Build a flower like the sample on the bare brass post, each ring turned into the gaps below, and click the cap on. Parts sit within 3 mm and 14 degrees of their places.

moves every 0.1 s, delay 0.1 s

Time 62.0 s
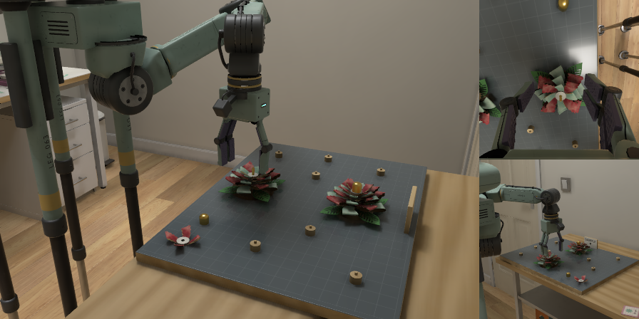C523 R496588453500600500420500559077e498527543

R484499474500517500500e514497471
R485500476500517500500e514500472
R487500477500517501500e513502473
R487500476499518501500e512503472
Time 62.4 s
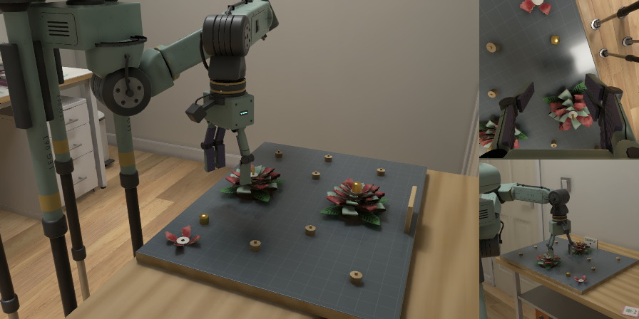C523 R489587441501600501438500579077e505526529

R486500477499517500500e515513471
R486500478500517500500e517519470
R487501477500517500500e513514468
R487500477500517500500
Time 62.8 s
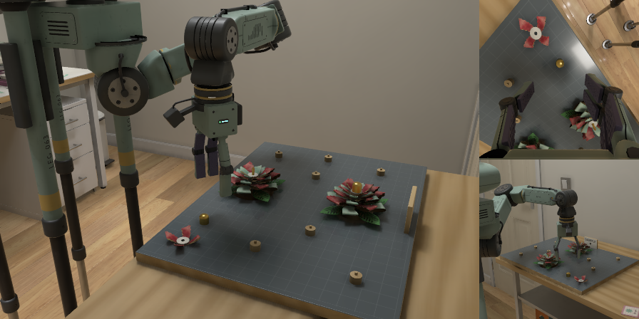C523 R483587430500600500462500592077e512531516

R487500477500517500500
R486501475499517500500
R485502474499517500500
R485504474500516500500
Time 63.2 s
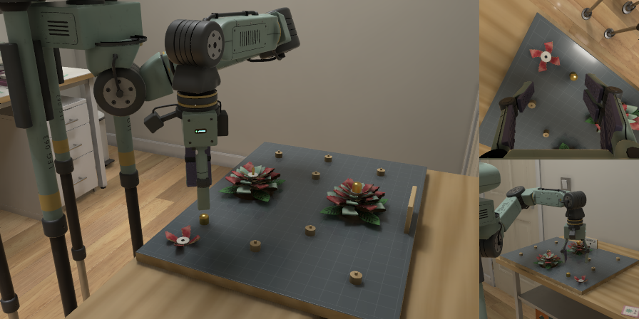C523 R477587420500600500487500599077e515533501

R484510474500516500500
R485516476499516500500
R491517485499511500500e500507482
R497514494499505500500
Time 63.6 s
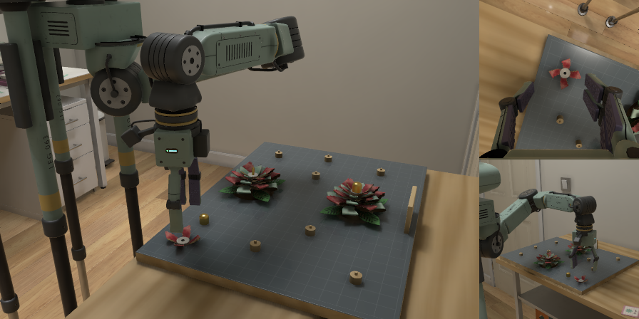C523 R470592408500600501513499599077e516536486

R500508499
hold
hold
R500500500
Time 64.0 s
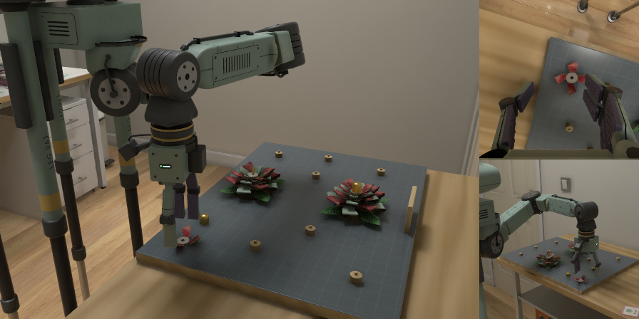C523 R470596407500600500517500599077e516538485

R499500502
R498501510500501500500
R497503518500502500500
R498509515500502500500
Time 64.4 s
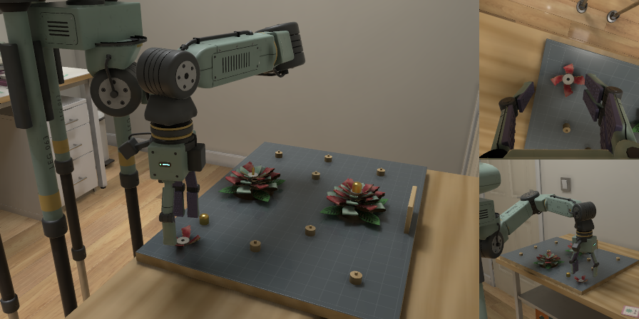C523 R469596410500600500518500598077e516538486

R499513508501503500500
R500512503
R500508501
R500505500
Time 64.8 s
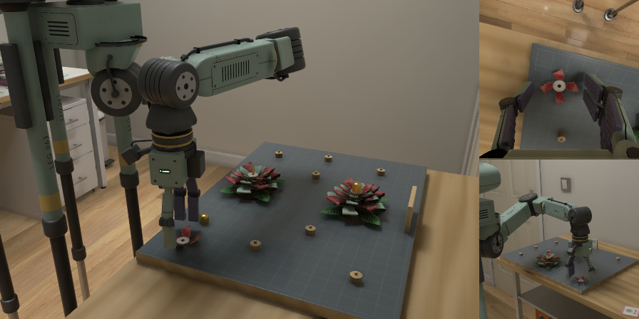C523 R469601413500600500521500598077e517540489

R500504500
hold
hold
R500500500500500500480
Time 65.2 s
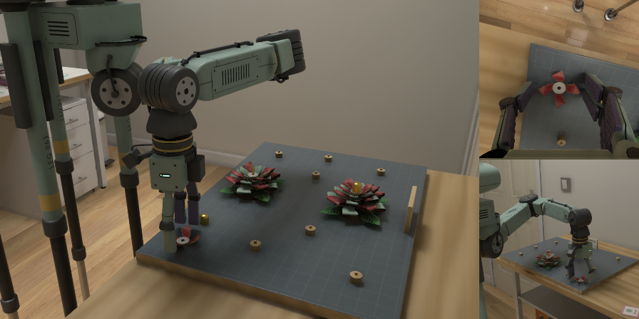C523 R469602413500600500521500598077e517541489

hold
hold
hold
hold
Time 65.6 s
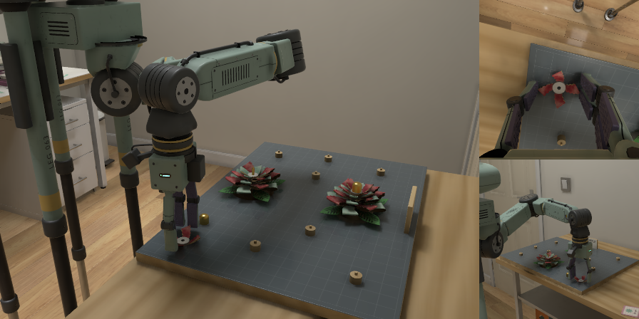C523 R469602413500600500521500598064e517541489

hold
hold
hold
hold
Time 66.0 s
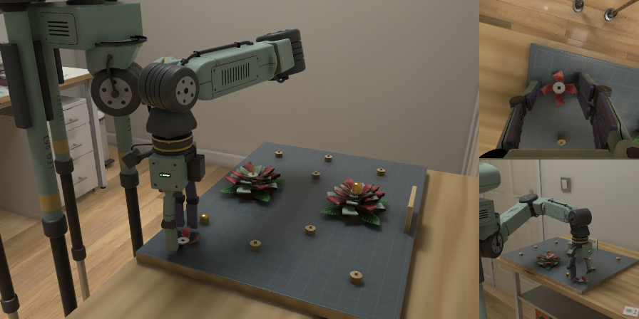C523 R469602413500600500521500598060e517541489

R500494500500500500497
R501485500
R503474504500498500500e498486509
R506466510500496501500e496482516
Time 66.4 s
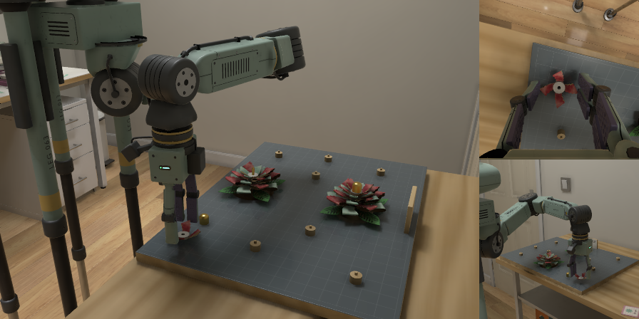C523 R469597414500600500521500598059e517540489

R513468521500493500500
R521476532500490500500
R526486540500489500500
R528494543500488500500
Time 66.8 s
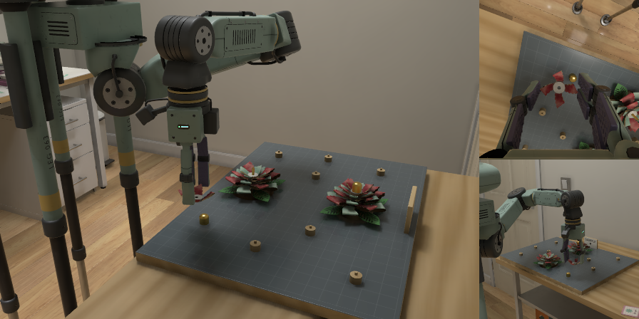C523 R476585424500600500509500600058e515534502

R528499544501487500500
R528501543501487500500e485507555
R529501543501488500500
R528500542500489500500e478508549
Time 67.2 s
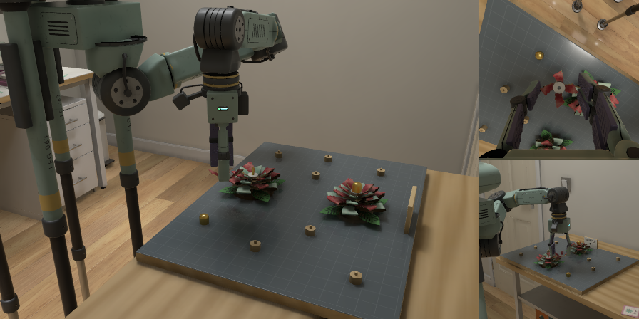C523 R488584443500600500490500599058e510538527

R527501541500490500500e471497548
R524502537501492500500e471493541
R515505524501495500500
R508507513501497500500
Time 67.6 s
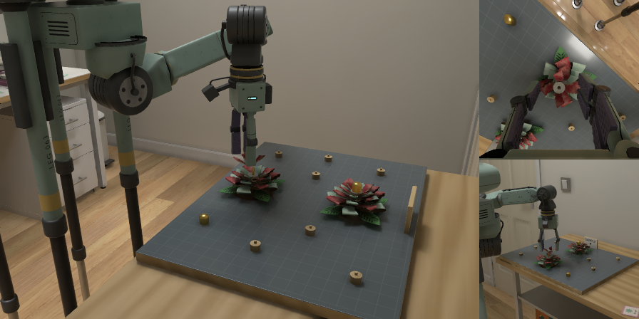C523 R499585460500600500476500597058e499539548

R503505505
hold
hold
R501501499
R501503499
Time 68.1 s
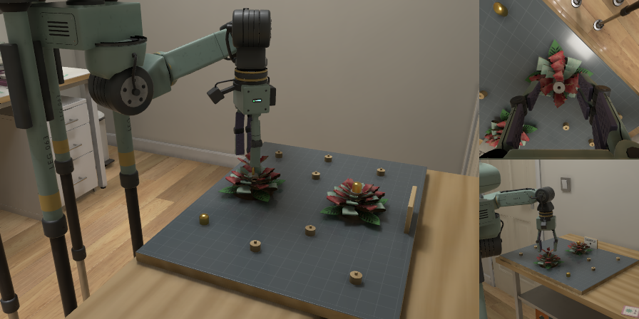C523 R500587462500600500475500597058e497540551

R500504499
R500504500
R500504500
R500504500
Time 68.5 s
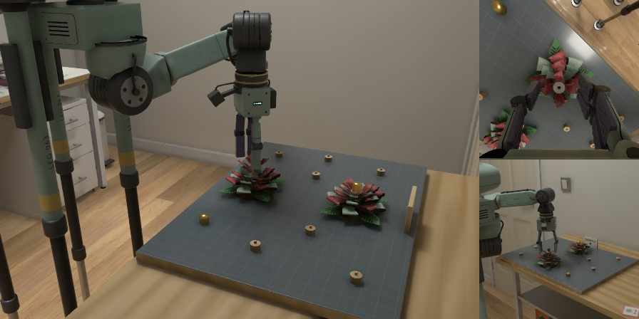C523 R501588462500600500475500597058e497541551

R500505500
R500507500
R500507500
R500506500500500500515
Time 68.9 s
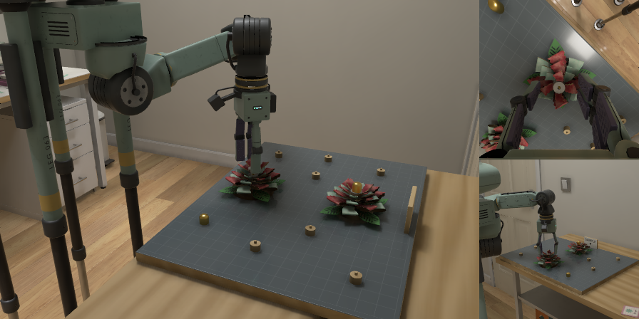C523 R501590462500600500475500597058e498542551

hold
hold
hold
hold
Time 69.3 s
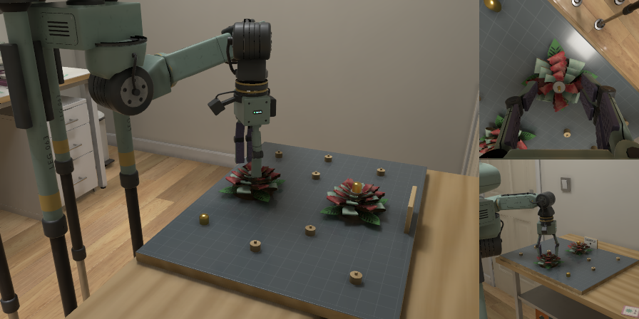C523 R501592462500600500475500597071e498543551

hold
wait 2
R497493496
R493486490500499500460
R486487479
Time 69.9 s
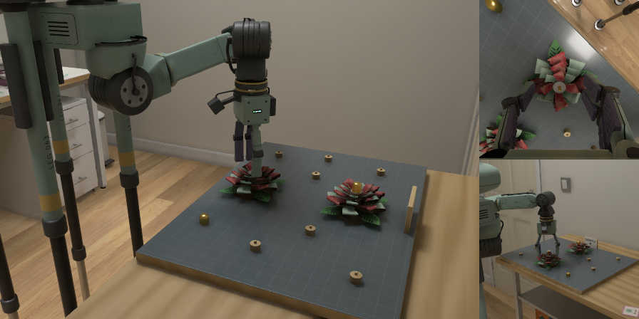C523 R500591461500600500475500597073e498542551

R479491468500498500500
R474495461500497500500e518477460
R473499460500496500500
R473503460499496500500
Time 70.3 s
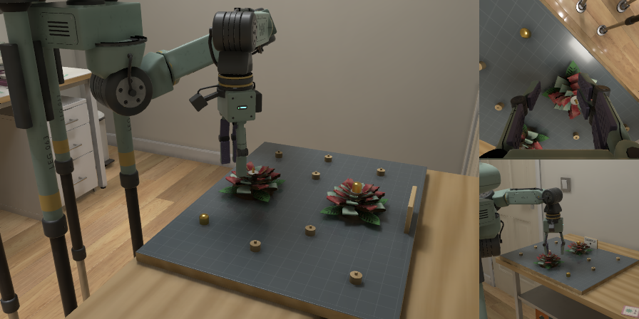C523 R492586448500600501472499596053e505534537

R474507461499496500500
R478515467499497500500
R483523476499498501500
R491522487499498501500
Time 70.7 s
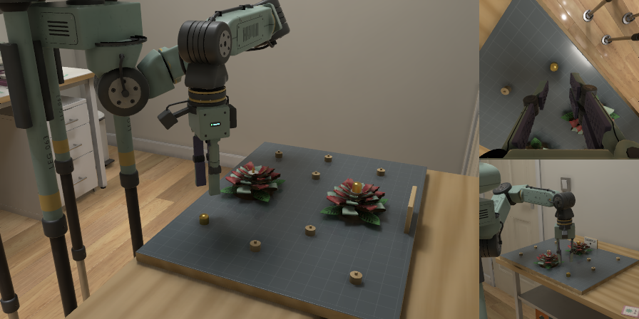C523 R480590432501600501466500594033e511528517

R497517495
R500509500500500500500
hold
hold
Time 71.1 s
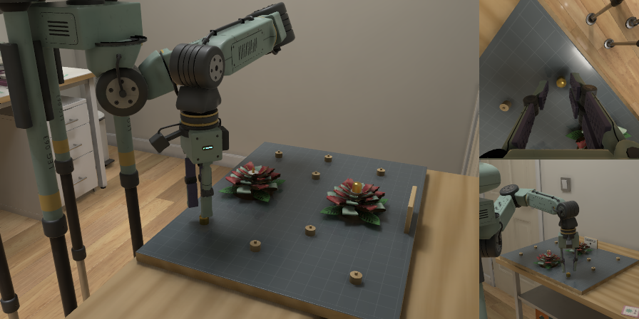C523 R478597428500600500465500594033e513530512

R500500500
R500501500
R501504502
R501508504e499499505
R501510503e500501503
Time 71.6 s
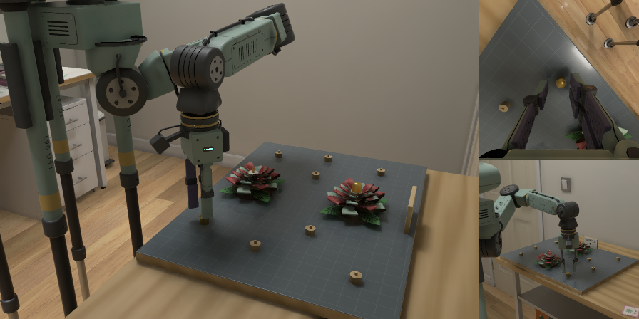C523 R478598429500600500465500594033e513531512

R500509501
R500507500
R500504500
hold
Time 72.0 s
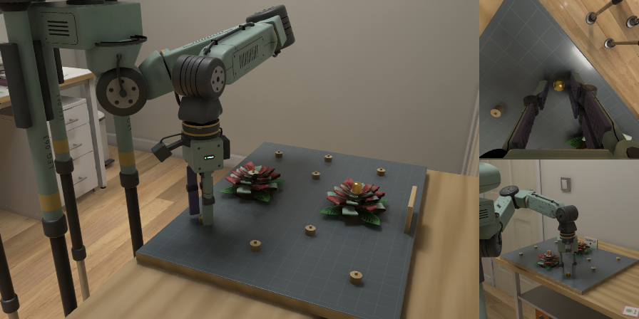C523 R478602430500600500465500594033e513532512

hold
R500500500500500500466
hold
hold
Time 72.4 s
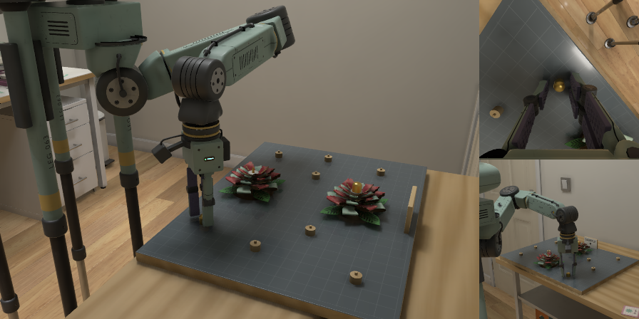C523 R478602430500600500465500594033e513532512

hold
hold
hold
hold
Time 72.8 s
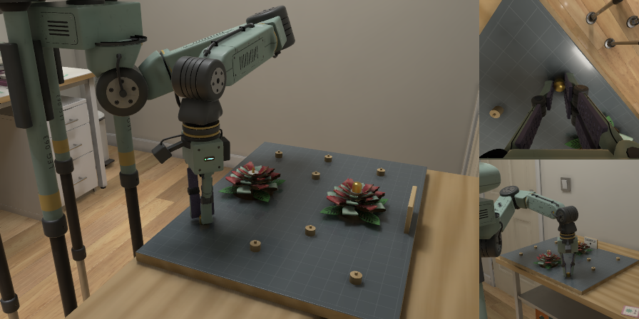C523 R478602430500600500465500594016e513532512

hold
R500492500
R501483501
R504472506
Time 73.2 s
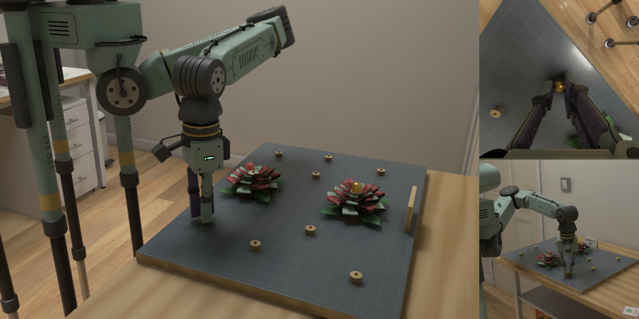C523 R478601430500600500465500594016e513532513

R509465513
R518467525
R527478535e485502546
R531489541
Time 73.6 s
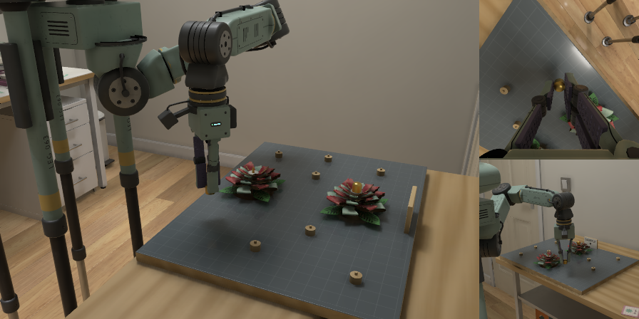C523 R483587436500600500465500594016e509529522

R531497543
R531501543
R528503539
R520505527
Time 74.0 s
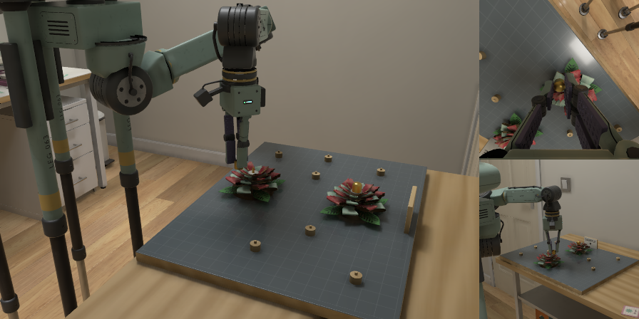C523 R496585454499600500465500594016e501535544

R511507515
R505506506
hold
hold
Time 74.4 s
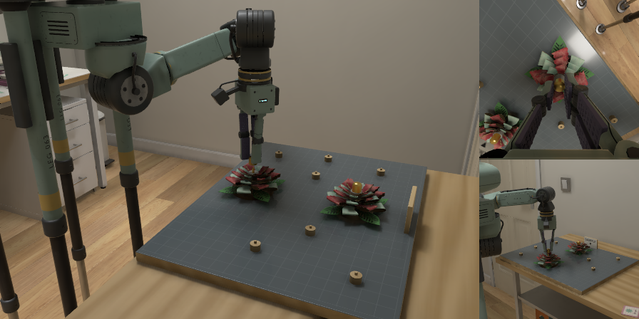C523 R502587462500600500465500594016e497540551

hold
R500501501
R500502501
R500504500
R500505500e499499500
